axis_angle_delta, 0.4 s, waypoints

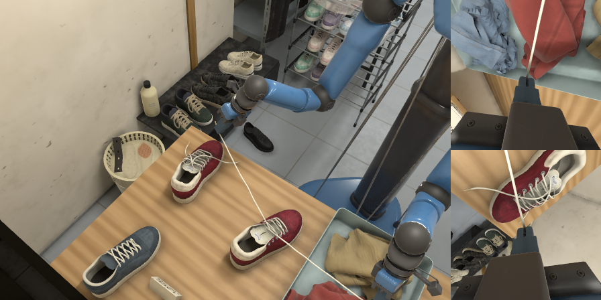R 560 -348 1006, 39 -28 -88, 91 0 41, 2. L 559 361 1007, 39 28 -88, -91 0 -41, 2. Base. Camera 1045 342 2039, -35 -47 -81, -82 57 2

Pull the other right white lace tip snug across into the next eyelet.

right position: -11.4 6.1 -3.2; rotation: 0.29 -0.02 -0.96 24.1; gripper: 0.0
left position: -11.6 -6.3 -3.6; rotation: -0.34 0.01 0.94 25.2; gripper: 0.0
base: 0.0 0.0 0.0
